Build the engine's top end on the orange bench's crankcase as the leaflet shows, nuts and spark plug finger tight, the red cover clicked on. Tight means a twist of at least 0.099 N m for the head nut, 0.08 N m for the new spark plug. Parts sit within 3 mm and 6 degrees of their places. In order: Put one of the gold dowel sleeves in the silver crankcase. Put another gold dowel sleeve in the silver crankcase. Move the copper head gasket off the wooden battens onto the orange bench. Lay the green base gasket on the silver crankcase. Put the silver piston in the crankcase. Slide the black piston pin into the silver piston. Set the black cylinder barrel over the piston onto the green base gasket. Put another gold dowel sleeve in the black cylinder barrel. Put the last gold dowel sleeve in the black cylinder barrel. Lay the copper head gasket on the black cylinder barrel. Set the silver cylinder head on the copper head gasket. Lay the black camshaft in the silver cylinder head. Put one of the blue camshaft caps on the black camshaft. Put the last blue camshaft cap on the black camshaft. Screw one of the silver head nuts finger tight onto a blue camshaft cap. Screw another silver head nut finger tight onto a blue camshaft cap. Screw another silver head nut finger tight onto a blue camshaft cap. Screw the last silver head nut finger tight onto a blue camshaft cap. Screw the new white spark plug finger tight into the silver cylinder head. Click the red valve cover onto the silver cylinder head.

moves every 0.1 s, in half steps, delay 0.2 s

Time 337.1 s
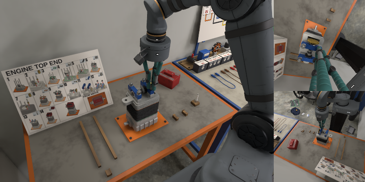C540 R519610390501600500600499496012e552517346

R498500499502618501500
R498500499502616501500
R498500499500616500500e503504499
R498500499500616500500
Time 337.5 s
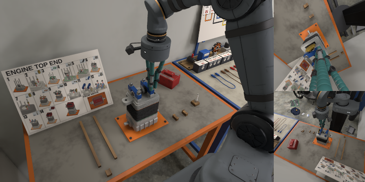C540 R519610390500600500569500427012e553516346

R498500499501618498500
R498500499501618498500
R498500499502616501500
R498500499502608501500e503506497
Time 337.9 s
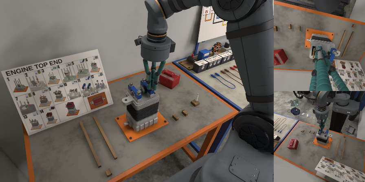C540 R519610390500600500478500402012e553517346

R498500499500568500500
R498500499500526500500
hold
hold
